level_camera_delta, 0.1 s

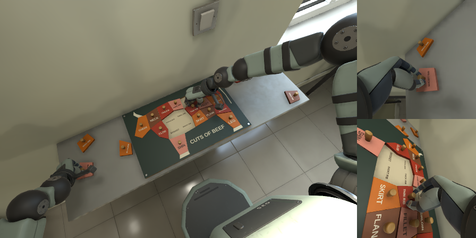R 24 617 347, -2 100 -4, -99 -1 16, 13, tips 12 21 105, 12 57 105, 6 37 62, -9 34 55. L -411 620 82, 0 100 0, 72 0 -70, 3, tips 12 -28 105, 13 -50 106, 5 -37 60, -8 -34 53. Base. Camera 649, -6 91 42, 100 6 0

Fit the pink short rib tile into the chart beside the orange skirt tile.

R500483500500500500501t500500500i500500500m500500500r500500500 L504475502500503500497t500497499i500503499m500500500r500500500 B500500500
